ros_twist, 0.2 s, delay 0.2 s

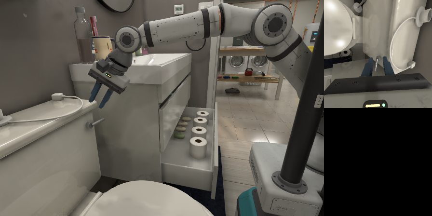R -131 755 799, -11 55 -83, -15 81 56, 26. Camera -583 396 969, 90 27 -35, 28 -96 -2

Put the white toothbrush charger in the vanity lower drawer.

twist: {linear: {x: -0.009, y: 0.027, z: 0.008}, angular: {x: 0.05, y: 0.02, z: 0.03}}
gripper: {position: 0.026}
